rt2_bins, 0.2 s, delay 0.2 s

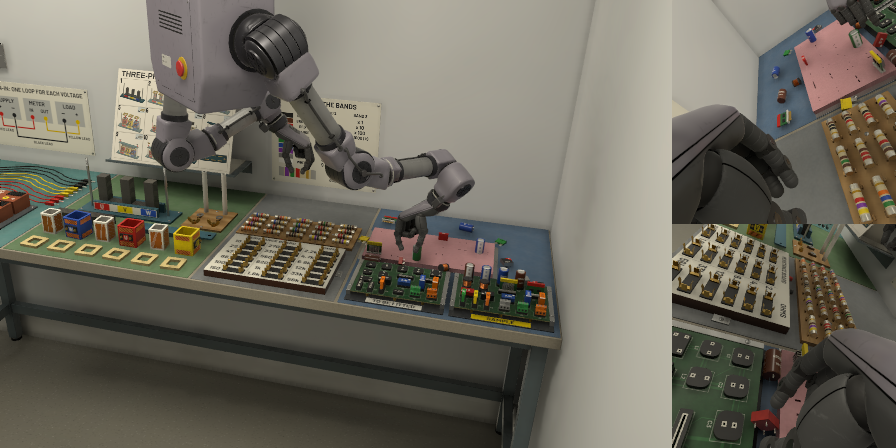R 457 -211 55, -16 -13 -98, -37 93 -7, 13, tips 15 27 124, 22 66 126, 5 44 74, -11 40 66, -27 38 60. L 369 215 157, 0 0 -100, -82 57 0, 18, tips 15 -30 124, 22 -63 125, 5 -63 125, -11 -40 66, -27 -38 59. Base. Camera -630 -1355 844, 54 73 -42, 81 -58 3

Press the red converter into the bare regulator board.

0 124 136 112 126 129 128 222 128 128 128 128 128 128 128 128 128 128 128 128 128 128 128 128 128 128 128 128 128 208 128 128 128 128 128 128 128 128 128 128 128 128 128 128 128 128 128 128
